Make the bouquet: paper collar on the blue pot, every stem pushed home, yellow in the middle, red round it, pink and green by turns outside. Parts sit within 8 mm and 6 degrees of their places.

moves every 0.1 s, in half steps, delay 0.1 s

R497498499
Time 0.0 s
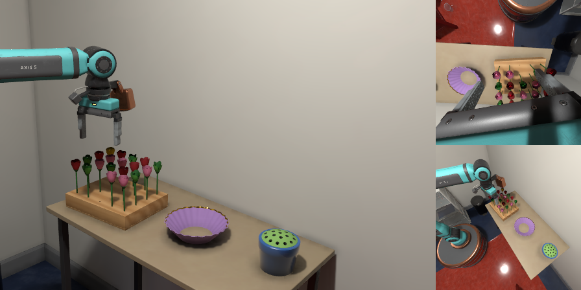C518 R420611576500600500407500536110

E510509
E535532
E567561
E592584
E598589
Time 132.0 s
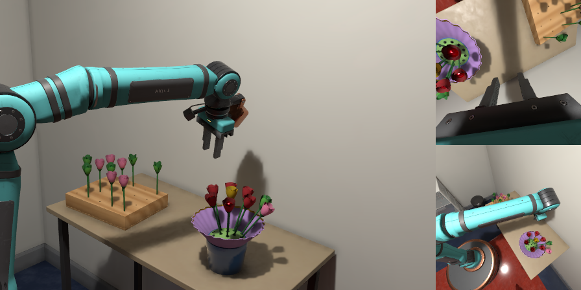C518 R501612571495597525435477572039

R394532606490504487500
R396540602493504487500
R398548601493504487500
R399554600491504489500
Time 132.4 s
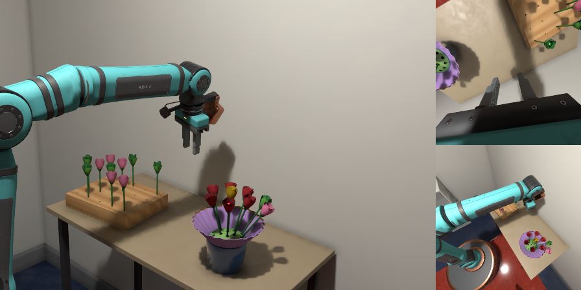C518 R486617587502598520435486575039

R401558599491504489500
R401560599491504489500
R402562597491504489500
R409556590493504490500
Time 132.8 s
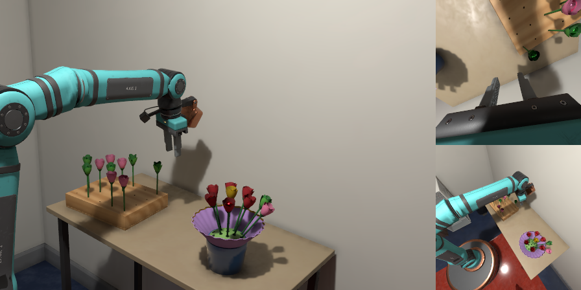C518 R471626602508599515436494577039

R422546577494502492500
R443532554495502493500
R465520533
R481508515
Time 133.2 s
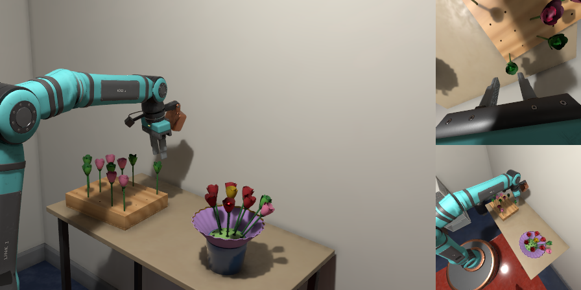C518 R460634614513599511437500578039

hold
hold
hold
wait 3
R503498497
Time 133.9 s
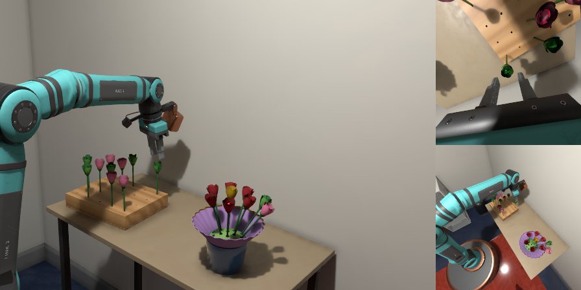C518 R458635615513599511437500578039

hold
hold
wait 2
R499514499500500500497
R499534499
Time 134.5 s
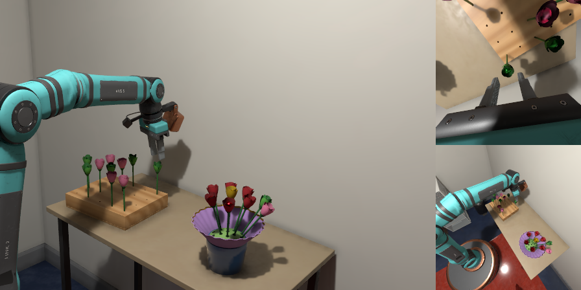C518 R459635615513599511437500578039

R499554499
R499564499
R499554499
R499538499
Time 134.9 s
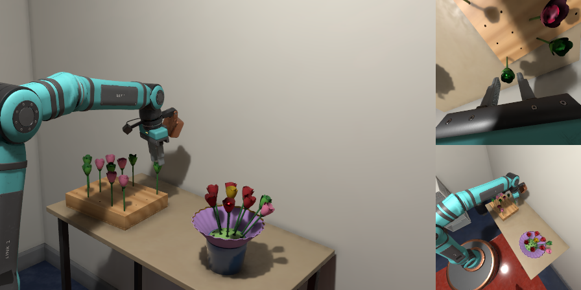C518 R459641615513599511437500578036

hold
hold
hold
R500498497501500499497
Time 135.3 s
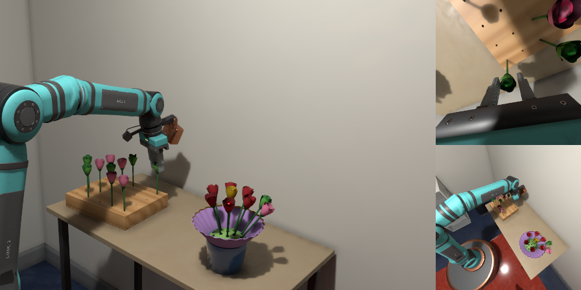C518 R459646615513599511437500578036

hold
R500498497500500500497
hold
R499498499500500500497
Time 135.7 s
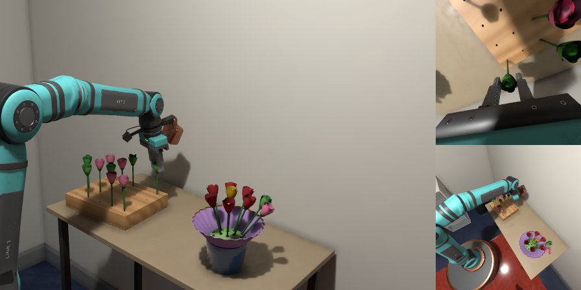C518 R459646615514598511437500578032

hold
R499494499
R499472499
R500442500500500500497
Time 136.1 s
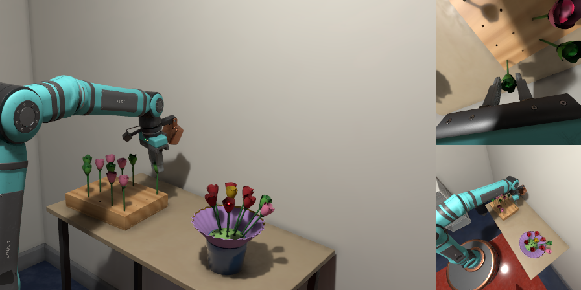C518 R459646615514598511437500578030

R499402499
R500370497
R500350497500500500497
R500342497
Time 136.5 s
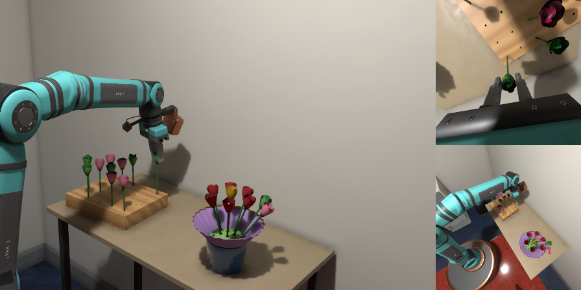C518 R459635615514598511437500578029

R504340493501500501500
R510340485
R522346469503500503497
R535356451504502504500
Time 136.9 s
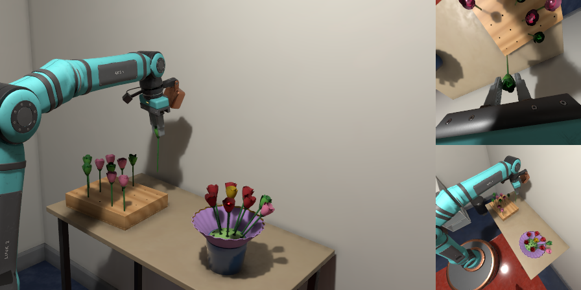C518 R459612615513598511437500578027

R551374430505504507500
R566394414506504508500
R580422397508504509500
R587446387509504511497
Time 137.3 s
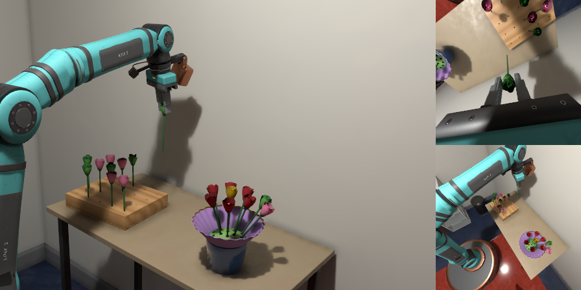C518 R466591606511599513438496579026

R591468381509504511500
R593482377509504511500
R595490376509504510500
R594494376510506510500
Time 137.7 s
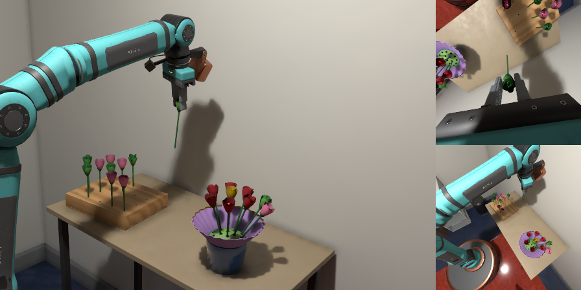C518 R479585589505598518440488580025

R595496376510506510500
R594494375510506510500
R594494376510504510497
R595496376509504512500
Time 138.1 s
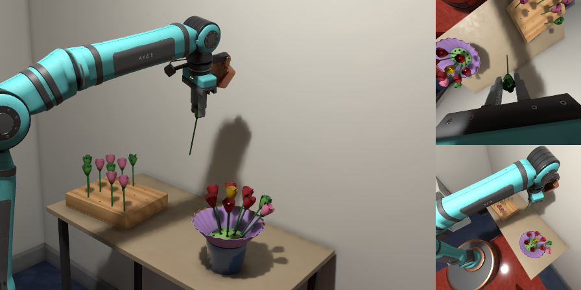C518 R494584571500597524444480580025

R593496377509504512500
R593496378509506512500
R592494377509506511500
R592494377510506510500
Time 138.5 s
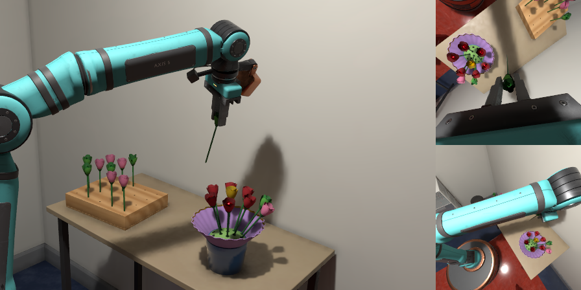C518 R509584552494596529447473580024

R594494375509504511500
R594494375509504511500
R594494377509504511500
R594496378510506511500
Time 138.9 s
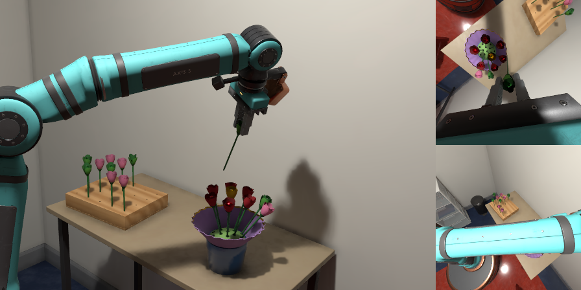C518 R524583533489593534451465580024

R593500377510506511500
R592508378510506511500
R585530383509504512500
R575556396509504512500
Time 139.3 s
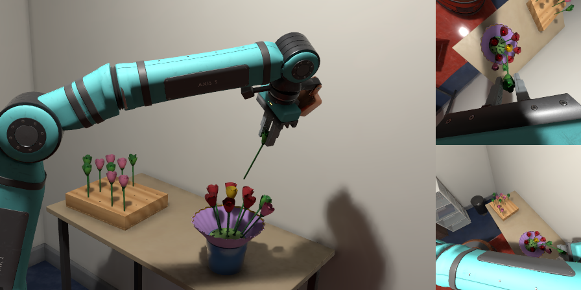C518 R538583515485591540456458579024

R547592425508504509500
R517618461507504508500
R485634499
R465638524
